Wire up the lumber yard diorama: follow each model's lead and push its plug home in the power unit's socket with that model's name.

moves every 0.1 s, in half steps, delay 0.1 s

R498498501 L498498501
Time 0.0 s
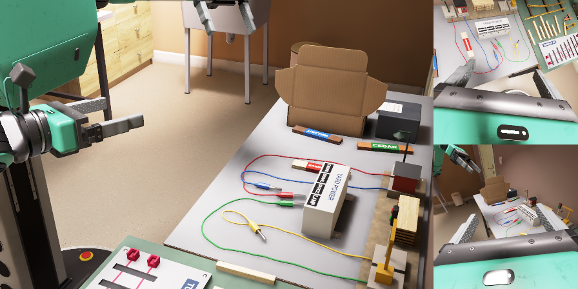C529 R461581426577507563563489423110e335615379 L509574514531573439421484441110e491570634

L499510490500498500500
L503528472502496499500
L508548450504488501500
L512564435507478502460
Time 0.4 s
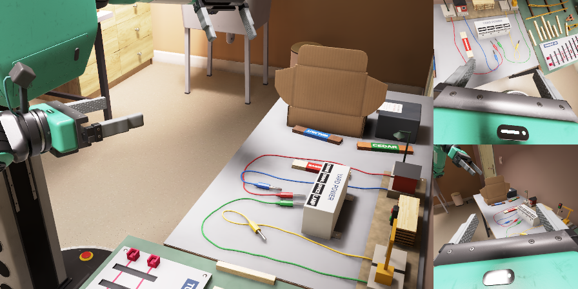C529 R461581426577507563563489423110e335615379 L510579509533574441423485438110e496575627

L514574426509470502460
L514576426509466502460
L514576428509466502460
L515576430511466503475
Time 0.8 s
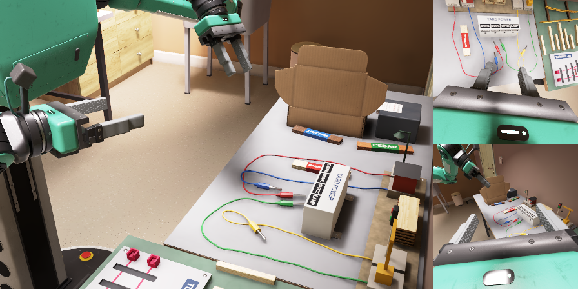C529 R462581425577507563563490423110e335615379 L513595494543578454439487422030e507589603

L518578433511466503500
L522580434511466501500
L525582438509466502500
L526584442509466504500
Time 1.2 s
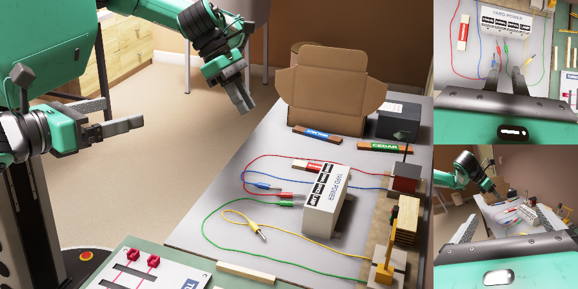C529 R461581425577507563563490423110e335615379 L518612479550582472461493408024e510598581

L530586449509466504500
L534590454511468501500
L540590463509472502500
L544588470505478503500
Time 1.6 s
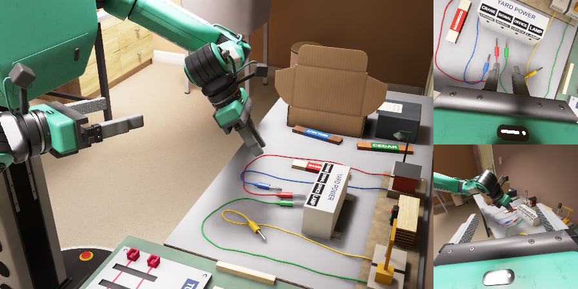C529 R461581425577507563563490423110e335615379 L525631469552585490482499402024e507605565

L543576483502486501500
L535562493
L523536500
L509514504
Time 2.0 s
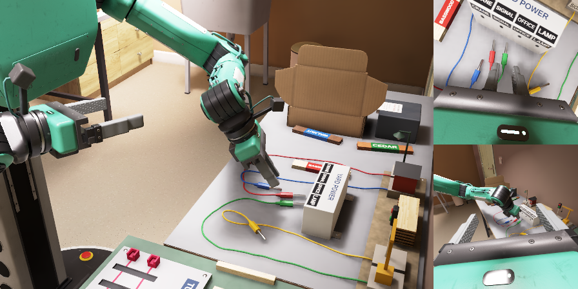C529 R461581425577507563563490423110e335615379 L532644466552585495489501401024e505608562

hold
hold
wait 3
L499498504
L499496504
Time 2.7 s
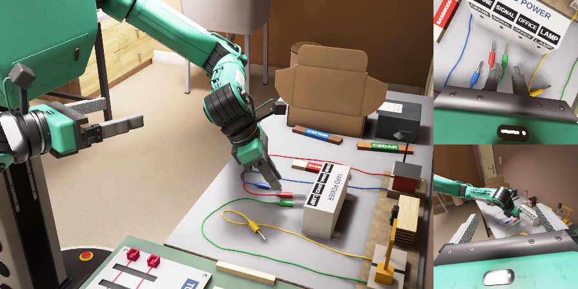C529 R461581425577507563563490423110e335615379 L532644466552585494489500401024e505608562

hold
hold
hold
L511520501
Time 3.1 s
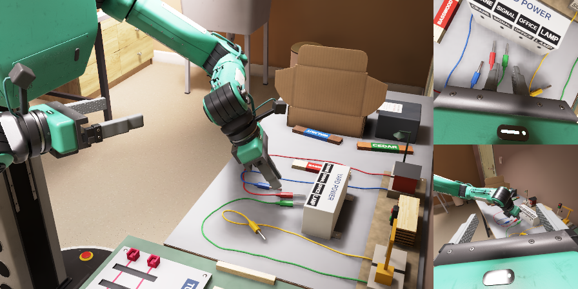C529 R461581425577507563563490423110e335615379 L532644466552585494489500401024e505608562

L520542499500498500500
L523556500500496500500
L518554499
L511544501
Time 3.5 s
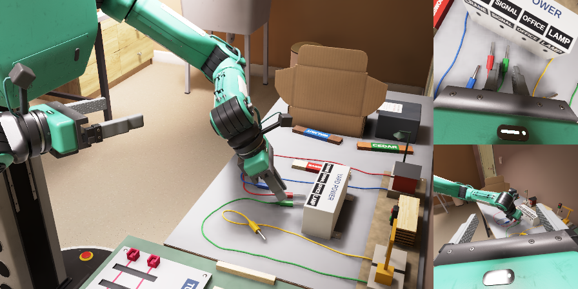C529 R461581425577507563563490423110e335615379 L537654466552585495490500400024e504611562

L502530501
L499516502
hold
hold
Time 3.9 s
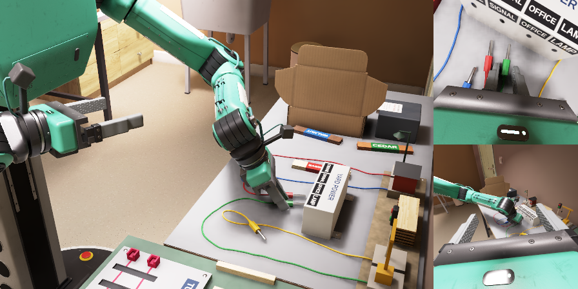C529 R461581425577507563563489423110e335615379 L537658465553585495491500400024e503612562

hold
L499502502500500500476
hold
hold
hold
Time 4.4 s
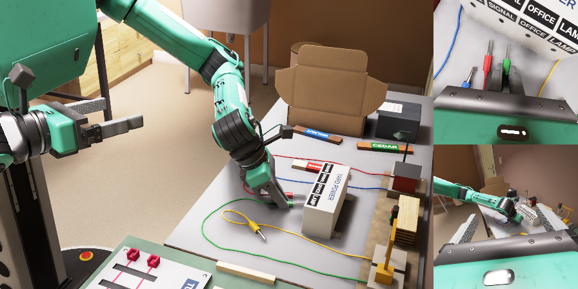C529 R461581425577507563563490423110e335615379 L537658465553585495490500400012e503612562

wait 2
L500480506
L498456509
L503430518500512500500
L507426535500524500500e517472551
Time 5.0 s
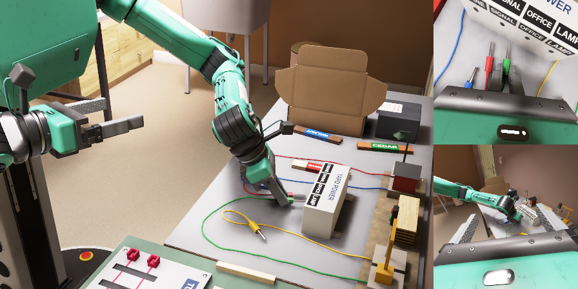C529 R461581425577507563564490423110e335615379 L537653466553585495490500401012e505609564

L516444562501530502500
L521472581501532502500
L525500582500530500500
L524518568500526500500
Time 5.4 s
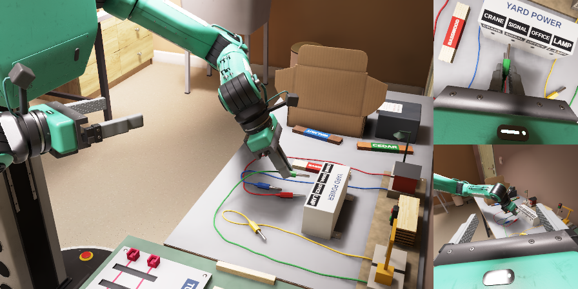C529 R461581425577507563564489423110e335615379 L541643479550585484468500405012e506603583

L520528536500516500500
L517526510
L508518498
hold
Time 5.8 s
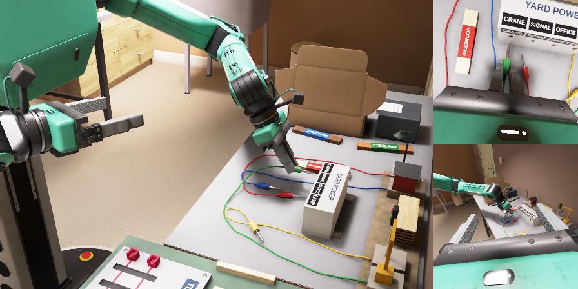C529 R461581425577507563563490423110e335615379 L545649485548585479460500409012e505603589

hold
hold
L506498498
L511498493
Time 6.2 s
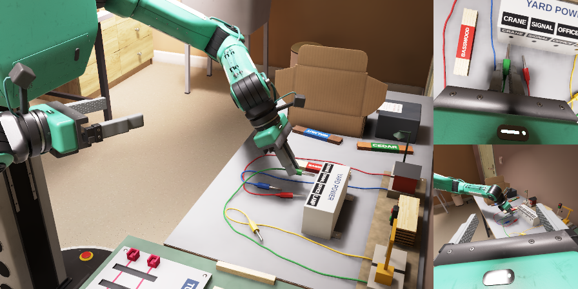C529 R461581426577507563563489423110e335615379 L545649485549585479460500408012e505603589

L514498492
L515498494
L515498494
L513496495
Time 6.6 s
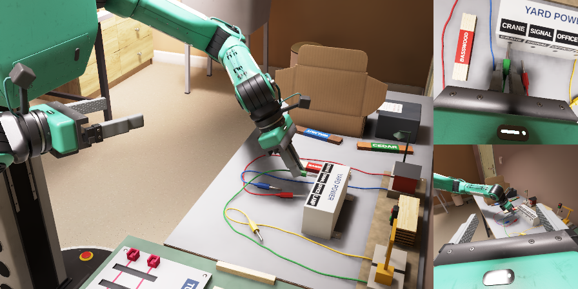C529 R461581425577507563563490423110e335615379 L548649483548585479460500408012e506603587

L517498494
L521498493
L523498492498498499500
L527498491
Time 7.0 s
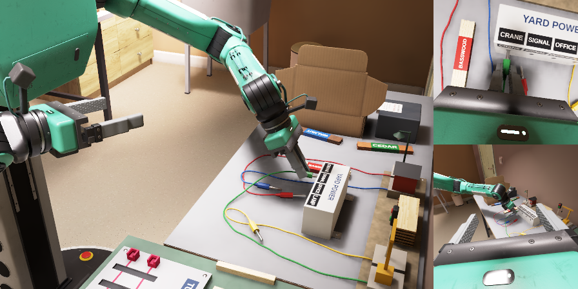C529 R461581426577507563563489423110e335615379 L552649482548585479460500409012e506602585

L529498491499500496500
L536500489498500494500
L538500486
L529500491497498495500
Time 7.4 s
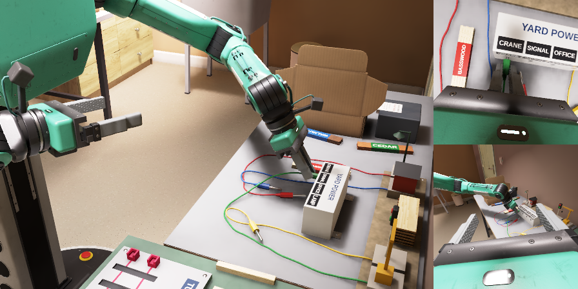C529 R461581426577507563563489423110e335615379 L555649480548585479460500408012e507602582

L529500491496500493500
L530500490
hold
L529500491
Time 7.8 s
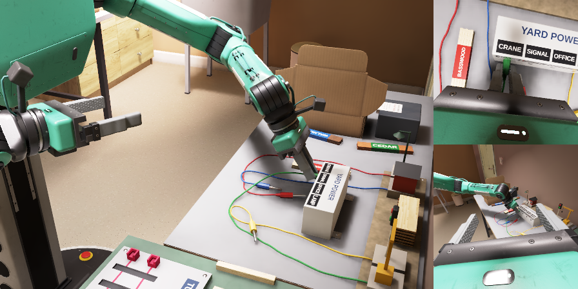C529 R461580426577507563563489424110e335615379 L555649480548585479460501409012e507602582

L519498495497498495500
L510498499497498497500
L504498501498498499500
L502498501
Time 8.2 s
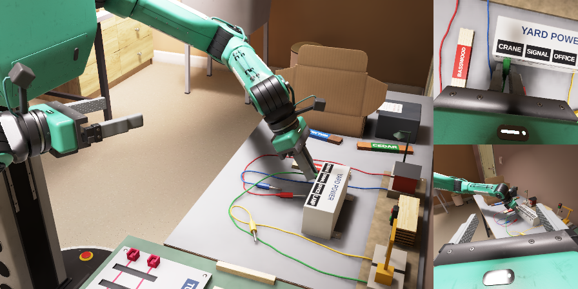C529 R462581425577507563563490423110e335615379 L555649480548585479460500408012e507602583

R497498503 L502496499
hold
L502496499500500500500
hold
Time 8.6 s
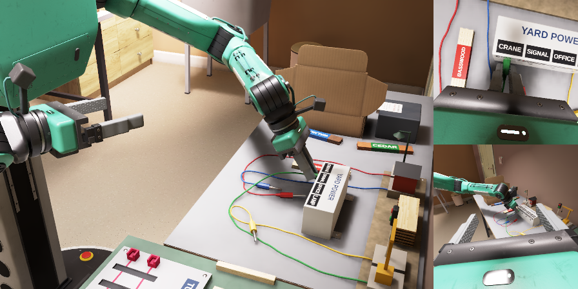C529 R461581425577507563563489423110e335615379 L555649480548585479460500408012e507602583

hold
L499498502500500500500
hold
hold
hold
L499498502500500500516
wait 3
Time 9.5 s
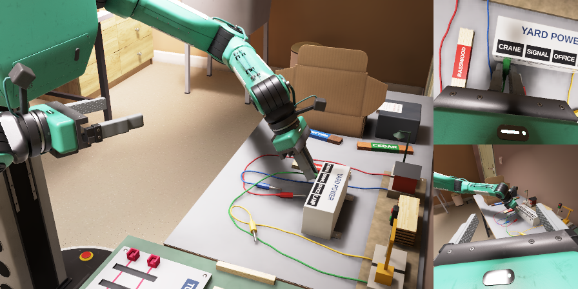C529 R461581425577507563563489423110e335615379 L555649480548585479460500409016e507602583

hold
hold
L498496501
L490478501499498498500
L479458499498496499500
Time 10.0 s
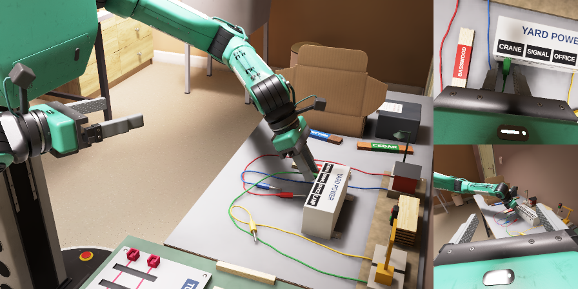C529 R461581425577507563563490423110e335615379 L554648480548585480460500408028e507601583

L454458491498486499500
L430476479500474500500
L418500472500466500500
L423516473500466500500
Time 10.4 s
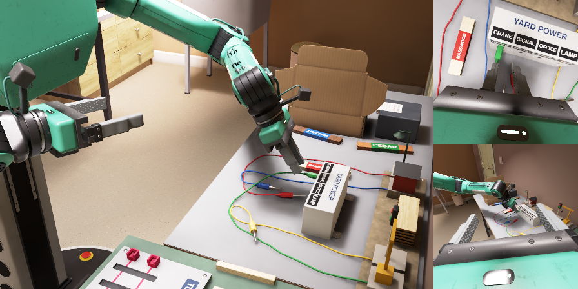C529 R461581426577507563563489423110e335615379 L542643477551585486475500403028e507604577

L446532481500472500500
L471540491501480502500
L492530500
L499514502500496500500
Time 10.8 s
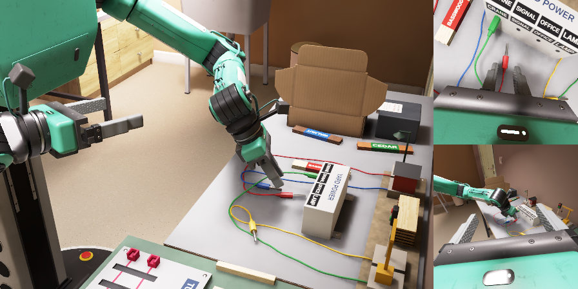C529 R461581425577507563563490423110e335615379 L535650474551586495490500400028e504610570

hold
hold
hold
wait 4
L512508499500500500495
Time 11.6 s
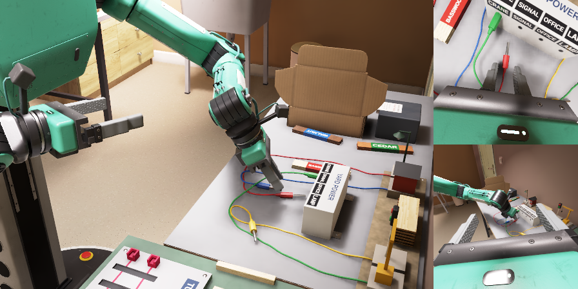C529 R461581425577507563563490423110e335615379 L535650474552585495490500400028e504610570

L522518498500502500500
L520526499
L511528501
L502524501
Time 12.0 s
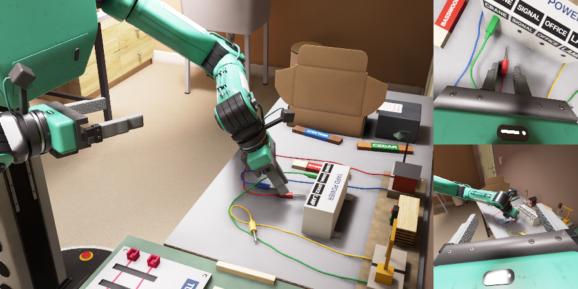C529 R461581425577507563563490423110e335615379 L539654473552586495490500401027e504611570

L501518502
L499508502
L499502502
hold
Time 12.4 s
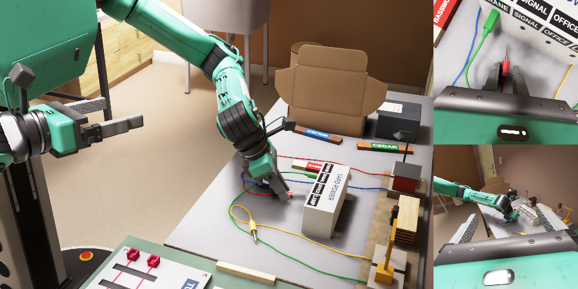C529 R461581425577507563563490423110e335615379 L539658473552585495490500401023e503611570

L499498502500500500476
hold
hold
hold
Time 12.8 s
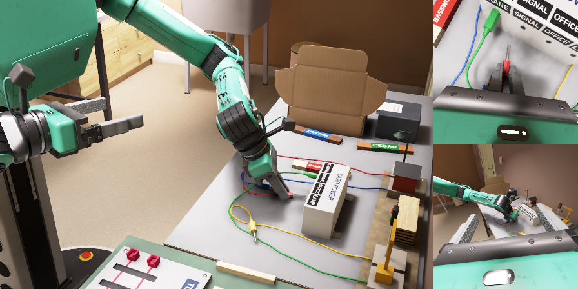C529 R461581425577507563563490423110e335615379 L539658473552585495490500401012e503611570

hold
hold
L499480502
L498460501
L498440499500502500500
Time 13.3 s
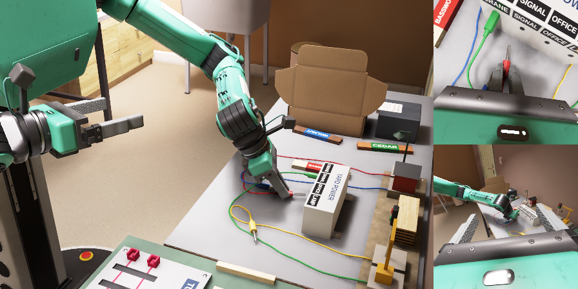C529 R461581425577507563563490423110e335615379 L539654473552585494490500401012e504610570

L496434491500504500500
L486444469500514500500
L476462446500526500500
L468482432501532502500
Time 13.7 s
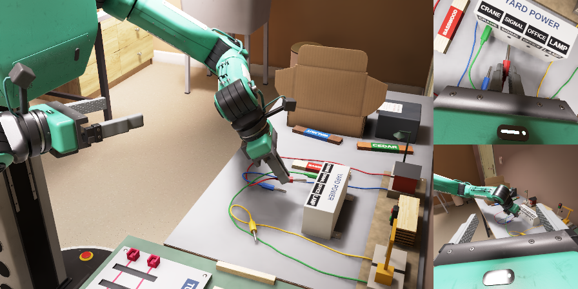C529 R461581425577507563563490423110e335615379 L536643467551585490480500402012e507606566

L467494430501532502500
L474514441500526500500
L485528458498520501500
L499530480498512501500
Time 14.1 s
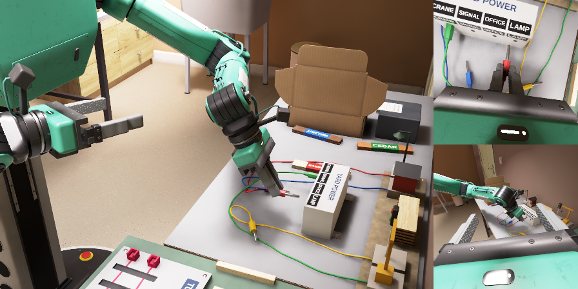C529 R461581425577507563563490423110e335615379 L531646455548586480462500408012e507606559

L506522492
L506510498
hold
hold
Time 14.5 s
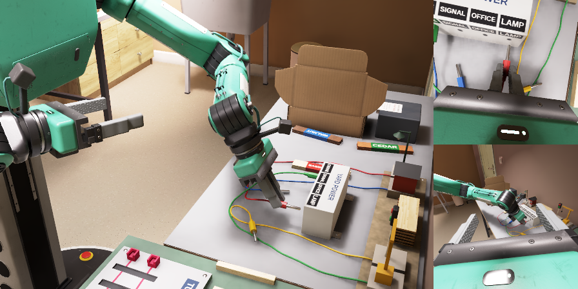C529 R461581425577507563563489423110e335615379 L532649453547586479459500409012e506607558

hold
L507498502500498500500
L513498501
L514498498
L512498499
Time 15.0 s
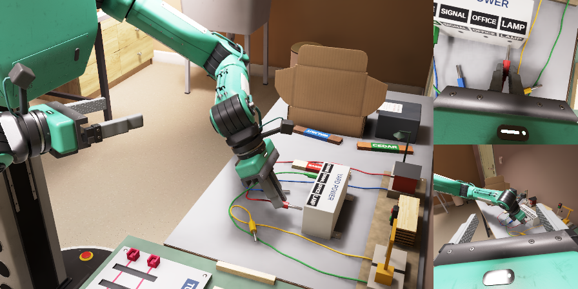C529 R461581425577507563563490423110e335615379 L534649453547586480460500408012e506607558

L512498499
L514498496
L519498495
L523498492499500498500
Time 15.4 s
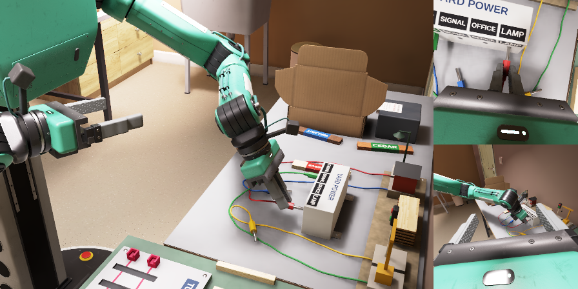C529 R461581425577507563563490423110e335615379 L536649452547586479460500408012e507606556

L523498492
L525500492499498496500
L529500491
L534500489497500495500
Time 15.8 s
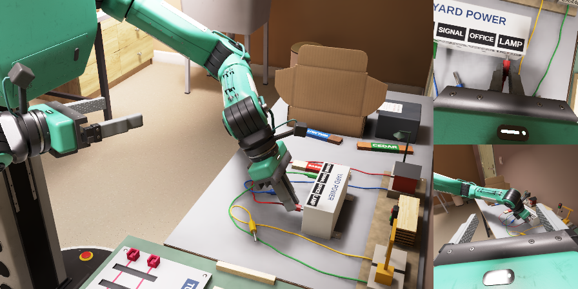C529 R461581426577507563563489423110e335615379 L540649450547586480460500408012e507605554

L534500489
L529500492
L531500492496498493500
L532500490
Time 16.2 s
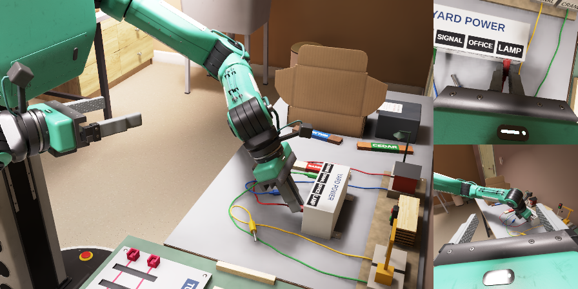C529 R460581426577507563563489423110e335615379 L541649449547586480460500408012e507604553

hold
L531500492
L521500494496500493500
L510498499497500497500
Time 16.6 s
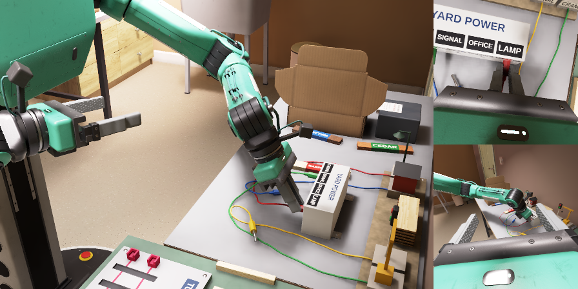C529 R461581426577507563563489423110e335615379 L541649449547586480460501408012e507604553

L503498503
L497498505498498499500
L497498505
hold
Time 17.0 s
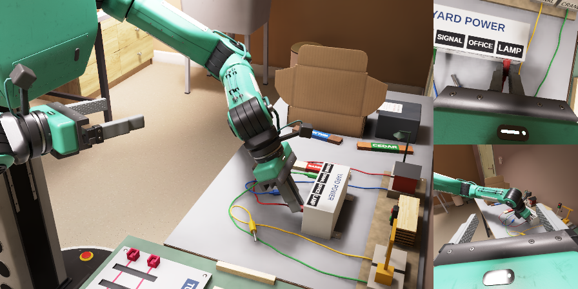C529 R462581425577507563563490423110e335615379 L541649449547586480460500408012e507605554

L497498505500500500500
hold
hold
L499498502500500500500
hold
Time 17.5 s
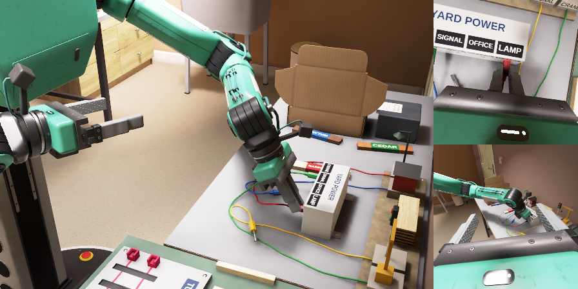C529 R461581425577507563563490423110e335615379 L541649449547586479460500408012e507605554

hold
hold
L499498502
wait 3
L499498502500500500516
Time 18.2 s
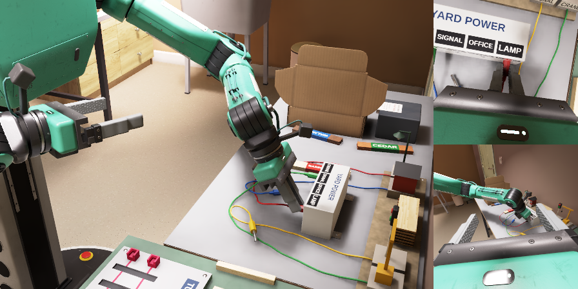C529 R461581425577507563563490423110e335615379 L541649449547586479460500408012e507605554

hold
hold
L494482510500498500500
L484458519500494500500
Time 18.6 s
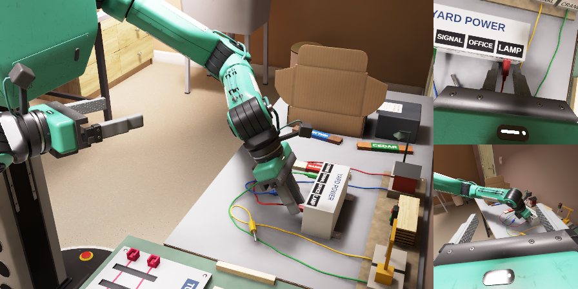C529 R461581425577507563563490423110e335615379 L541648450547586480460500408028e507604555

L480454534500486500500
L477472547500474500500
L478492557500464500500
L478498559500462500500
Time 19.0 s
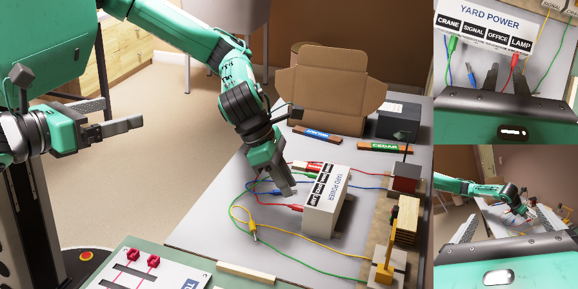C529 R461581425577507563563489423110e335615379 L537642459550586487476500403028e508604559

L478500559500462500500
L479498561500462500500
L480506557500464500500
L482520550502464499500
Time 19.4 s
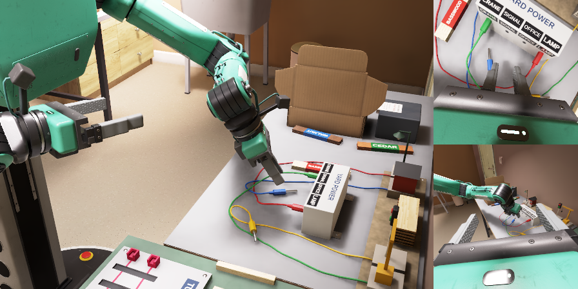C529 R461581425577507563563490423110e335615379 L533642470551586501502499400028e506608563

L487532536502470499500
L493540520500478500500
L498532509499486498500
L499516502
